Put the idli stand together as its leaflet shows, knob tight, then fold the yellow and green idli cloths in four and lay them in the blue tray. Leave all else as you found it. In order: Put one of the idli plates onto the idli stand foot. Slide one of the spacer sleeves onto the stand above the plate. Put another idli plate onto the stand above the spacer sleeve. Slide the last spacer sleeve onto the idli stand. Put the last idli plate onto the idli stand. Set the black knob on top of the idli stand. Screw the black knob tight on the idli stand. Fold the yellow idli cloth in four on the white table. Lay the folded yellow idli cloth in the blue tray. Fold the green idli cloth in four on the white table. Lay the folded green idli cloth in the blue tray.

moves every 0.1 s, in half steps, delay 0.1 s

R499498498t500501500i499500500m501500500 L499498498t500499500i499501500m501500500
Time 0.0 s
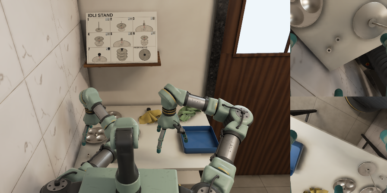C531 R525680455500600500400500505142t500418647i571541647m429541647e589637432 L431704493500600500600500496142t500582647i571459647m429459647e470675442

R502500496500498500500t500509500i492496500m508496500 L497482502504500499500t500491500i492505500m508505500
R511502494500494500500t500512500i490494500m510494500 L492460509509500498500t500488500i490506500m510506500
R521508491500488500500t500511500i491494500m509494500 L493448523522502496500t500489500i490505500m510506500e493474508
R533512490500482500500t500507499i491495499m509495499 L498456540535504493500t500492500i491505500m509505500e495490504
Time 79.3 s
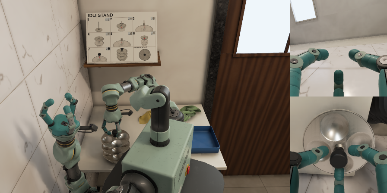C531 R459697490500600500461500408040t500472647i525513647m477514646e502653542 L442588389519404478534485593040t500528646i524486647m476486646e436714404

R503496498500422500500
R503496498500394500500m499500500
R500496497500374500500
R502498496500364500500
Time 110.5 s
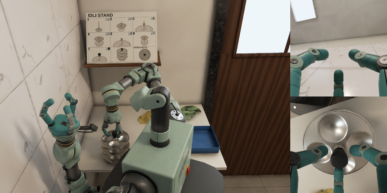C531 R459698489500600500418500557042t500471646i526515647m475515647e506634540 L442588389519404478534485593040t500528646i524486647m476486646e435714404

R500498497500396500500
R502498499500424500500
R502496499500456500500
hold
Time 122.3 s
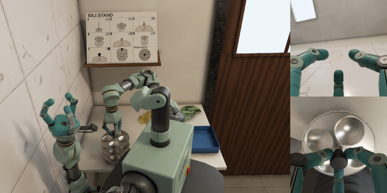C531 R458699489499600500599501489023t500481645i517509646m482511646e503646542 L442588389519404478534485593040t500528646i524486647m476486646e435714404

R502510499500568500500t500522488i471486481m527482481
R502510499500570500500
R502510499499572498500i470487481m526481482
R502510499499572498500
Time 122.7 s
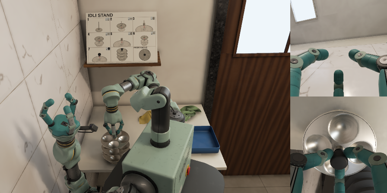C531 R458699489499600500587501451022t500482645i518508645m484512645e503649542 L442588389519404478534485593040t500528646i524486647m476486646e435714404

R502510499500570500500
R502510499502556499500
R502510499502542499500i469488481m525479482
R502510499499532498500
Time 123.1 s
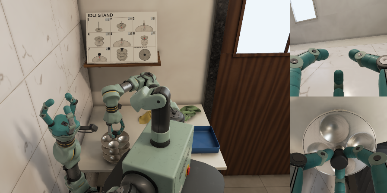C531 R458699489499600500566501425022t500482645i518507645m484512645e502650542 L442588389519404478534485593040t500528646i524486647m476486646e435714404

R502510499500528500500
R502510499500526500500i468490481m524478482
R502510499500524500500
R502510499500524500500
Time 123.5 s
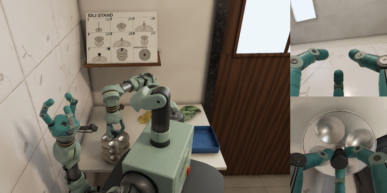C531 R458699489499600500553501415022t500482645i518507645m484512645e502651542 L442588389519404478534485593040t500528646i524486647m476486646e435714404

R502510499500524500500
R500498497500496500500i467491481m523477482
hold
hold
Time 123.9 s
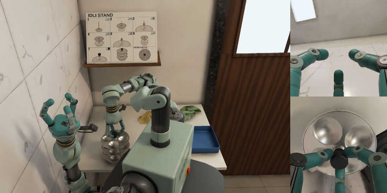C531 R458699489499600500544501410022t500482645i518508645m484512645e502652542 L442588389519404478534485593040t500528646i524486647m476486646e435714404

hold
hold
R500498497t500515493i479492489m518486489
Rt500504498i495498498m505496498
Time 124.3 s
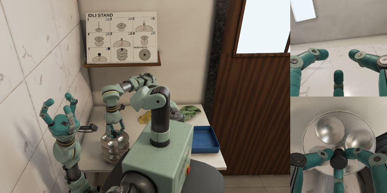C531 R458698489499600500550500413022t500482645i516509645m482510646e502651542 L442588389519404478534485593040t500528646i524486647m476486646e435714404

R500496497t500499500i501501500m499500500
R500494497502500499500t500498500i502501500m498501500
Rt500497500i502502500m497501500
R503490498t500495500i504503500m496502500
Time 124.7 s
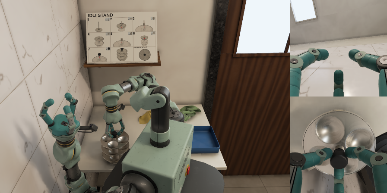C531 R458698489500600500549500413028t500479646i519510646m480512646e502651542 L442588389519404478534485593040t500528646i524486647m476486646e435714404

R503472498t500492500i507505500m493503500
R502454496t500493500m495503500
R500442497t500495501
R500444497
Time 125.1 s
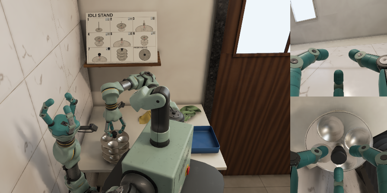C531 R458694489500600500550501413043t500471646i525515646m474515646e502649542 L442588389519404478534485593040t500528646i524486647m476486646e435714404

R500460497
hold
Rm499500501
hold
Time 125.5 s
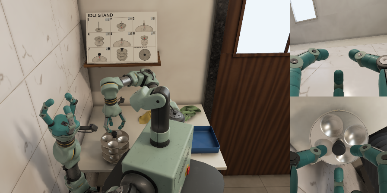C531 R458688489500600500550500413045t500469647i526515646m474515646e501645541 L442588389519404478534485593040t500528646i524486647m476486646e435714404

hold
B500500497
B498499487
B497498473
B495496459
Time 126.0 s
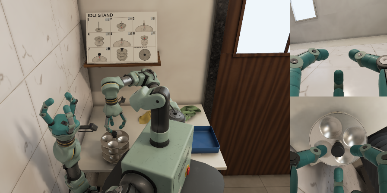C531 R460688490500600501548500412046t500469647i526515646m473516647e503644541 L442589390518404477536485592040t500528646i524486647m476486646e436714405

B493495446
B492495436
B491494427
B490494422
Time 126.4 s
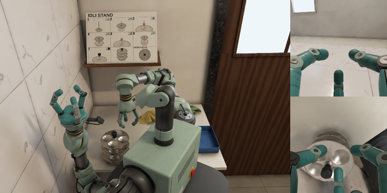C531 R482688500500600500531500405046t500469647i526515646m473515647e535644542 L446588406514404474553485584040t500528646i524486647m476486646e442714422

B490494420
B490494421
B491494425
B491494431
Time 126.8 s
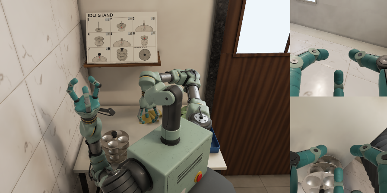C531 R509688506500600500509500400046t500469647i526515646m473515647e570644536 L453588422508404472570485570040t500528646i524486647m476486646e453714438

B493495440
B494496452
B496497465
B497498480
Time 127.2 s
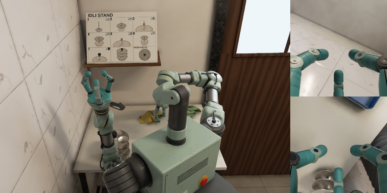C531 R526688507500600500496500400046t500469647i526515646m473515647e588644529 L459588431504404471578485560040t500528646i524486647m476486646e460714446

hold
hold
hold
hold
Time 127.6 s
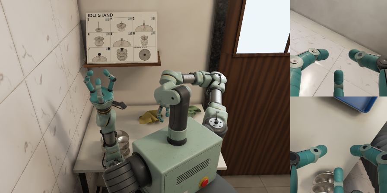C531 R529688507500600500493500400046t500469647i526515646m473515647e593644527 L460588432503404471580485558040t500528646i524486647m476486646e463714449

hold
R492518506500496500500t500504500i498499501m504498500
R478540517500492500500t500505500i497498501m505497500 L499498496
R461568535500486500500t500505500i496498500m505497500
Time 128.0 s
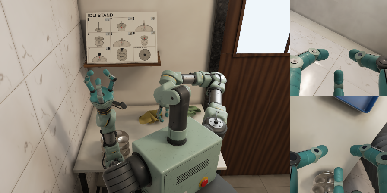C531 R528689507500600500494500400042t500471647i526515647m474515647e593645527 L460588432503404471580485559040t500528646i524486647m476486646e463714449

R449580549500484500500t500501500i498499500m501499500
R442584562500482500500t500506498i492495497m508496497
R437578573501480502500t500502500i497498500m502499500
R435566583501480502500t500504499i495497498m506497498
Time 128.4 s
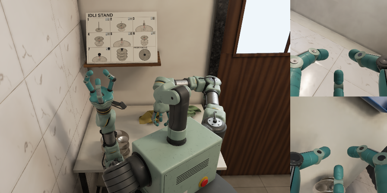C531 R520702516501600499504499400030t500477646i520512646m480511646e589651529 L460588432503404471580485559040t500528646i524486647m476486646e463714449

R432556589503480500500t500498501i501501501m498501501
R432546595503480500500
R430540599503480500500i502501501
R429534602501480502500
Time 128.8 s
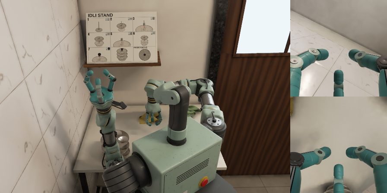C531 R509712531501600500515500401030t500476647i520512646m480511646e580655530 L460588432503404471580485559040t500528646i524486647m476486646e463714449

R429530602501482502500
R429530602501482502500
R432530602501482502500
R447530606501480502500
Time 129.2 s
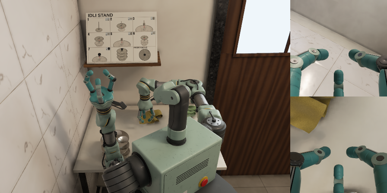C531 R497719549501600499526499403031t500476647i520512646m480512647e567657531 L460588432503404471580485559040t500528646i524486647m476486646e463714449

R470528606503480500500
R496522591504482502500
R512514569504486502500
R516504541
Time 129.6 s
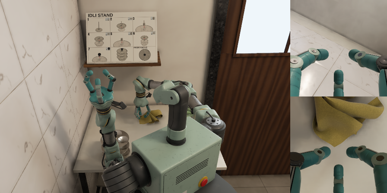C531 R492724565501600499536499407031t500476647i520512646m480512647e553659529 L460588432503404471580485559040t500528646i524486647m476486646e463714449

R511500517
hold
R500496497500500500500
R499496496
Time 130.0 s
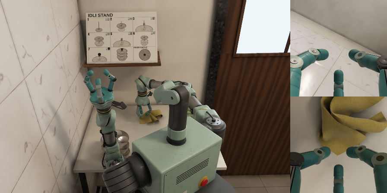C531 R494725569500600500538500408031t500476647i520512646m480512647e553660529 L460588432503404471580485559040t500528646i524486647m476486646e463714449

hold
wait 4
R502496496
hold
hold
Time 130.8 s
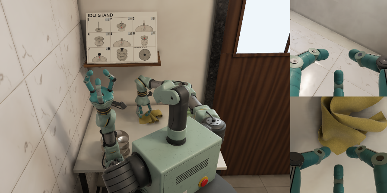C531 R494725569500600500538500408031t500476647i520512646m480512647e552660529 L460588432503404471580485559040t500528646i524486647m476486646e463714449

hold
R499512496500502500500
R498528497500504500500
R498544497
R498548497500506500500
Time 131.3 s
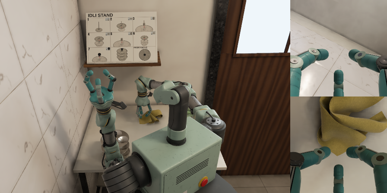C531 R494726569500600500538500407031t500476647i520512646m480512647e552661529 L460588432503404471580485559040t500528646i524486647m476486646e463714449

R498546497
R498540497500506500500
R498524497
hold
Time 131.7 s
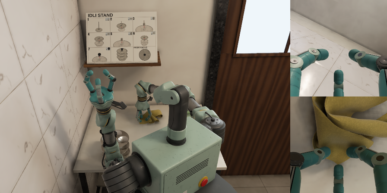C531 R494735569500600500535500406031t500476647i520512646m480512647e551666528 L460588432503404471580485559040t500528646i524486647m476486646e463714449

hold
hold
R502498496
hold
R502500496503500500500t500504500i497498500m504498500
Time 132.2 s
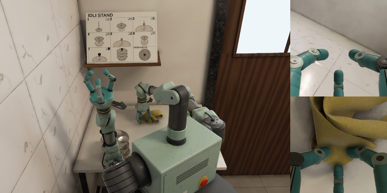C531 R494736569500600500534500406031t500476647i520512646m480512647e550667528 L460588432503404471580485559040t500528646i524486647m476486646e463714449

Rt500505500i496498500
R499500496t500505500i496498500m504497500
Rt500505500i496498500m504497500
Rt500505500i496498500m504497500
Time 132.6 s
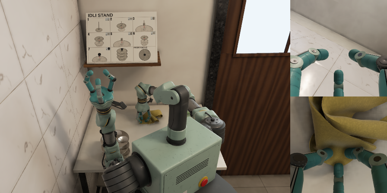C531 R494737569500600501534501406022t500481647i517510646m483509647e551667528 L460588432503404471580485559040t500528646i524486647m476486646e463714449

R500498497t500505500i496498500m504498500
R500500497t500505500i496497500m505498500
Rt500505500i496497500m505498500
Rt500505500i496497500m504498500
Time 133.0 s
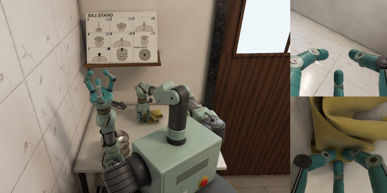C531 R494737569500600501534501406011t500487647i512507647m488507647e551667528 L460588432503404471580485559040t500528646i524486647m476486646e463714449

R502502496t500505500i495497500m504498500
Rt500506500i495497500m504497500
R502502496t500506500i495497500m505497500
R502502496t500501499i495497499m503497499
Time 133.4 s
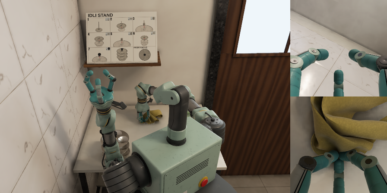C531 R493737569499600501534501406002t500491648i508504647m492506648e551667528 L460588432503404471580485559040t500528646i524486647m476486646e463714449

R502502496i494497499m501498498
Ri494497499m501499498
Rt500504498i498499498m503498498
Rt500509496i493496495m510495495
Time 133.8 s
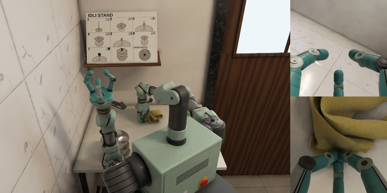C531 R494737569500600501534501406000t500491647i504502647m492505647e551667528 L460588432503404471580485559040t500528646i524486647m476486646e463714449

Rt500513493i487493490m515491491
Rt500515492i484491488m518490489
hold
hold
hold
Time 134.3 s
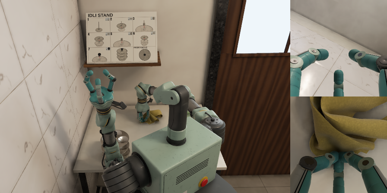C531 R494737569500600501534501406000t500493646i504503646m494504646e551667528 L460588432503404471580485559040t500528646i524486647m476486646e463714449

hold
R500500497
R500498497 L502496499
R502478493 L514488512500492503500
R505452486 L529476528498484504500
R515426463 L549460551496474508500
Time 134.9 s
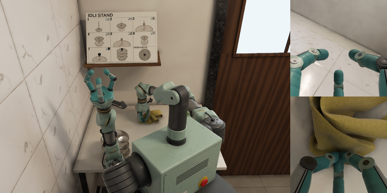C531 R494735569500600501534501406000t500493647i505503647m494503646e552666529 L462587434505404472578486561040t500528646i524486647m476486646e462713449

R527414434500502500500 L565446566496466511500
R539414410499504498500 L574440577495460514500
R544416396 L579436580495458514500
R538412395497504500500 L578438582495458514500
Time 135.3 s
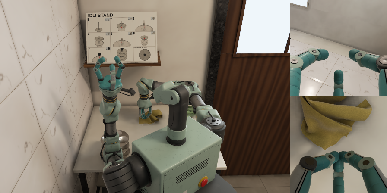C531 R499721557500600501533501406000t500493647i505503647m494503646e565657531 L474578447517404476564492576040t500528646i524486647m476486646e460704455

R526404399497504500500 L576438580495456514500
R507392414497506500500t500512494i485491491m514492491 L574440574498456514500
R485384428499506498500t500504498i494497497m505497497 L570442565501456514500
R463378448499506498500t500503498i496498498m503498498 L563448553505458516500
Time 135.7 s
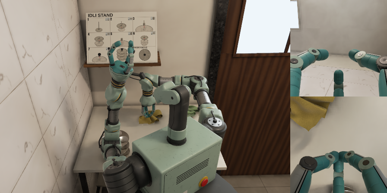C531 R502705543500600501530501405000t500493647i505503647m494504647e571648530 L487568460529406483544497590040t500528646i524486647m476486646e458692461

R446376466499504498500t500503498 L556454540508460517500
R440374478499504498500 L548462526513460517500
R441374479499504498500 L542468516516462518500
R449372479500504500500 L536472505520464520500
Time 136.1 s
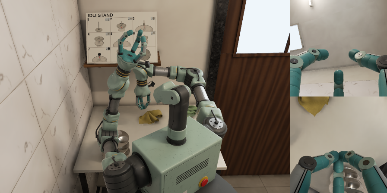C531 R494687538500600500528500404000t500492647i505504647m493504647e564639529 L495563466540410485525495597040t500528646i524486647m476486646e455683463

R456368476500504500500 L534476499521464521500
R468366472500504500500t500503498 L529480495521466521500
R476368468500504500500 L521484494520466523500
R487386470500504500500 L508492497520466523500
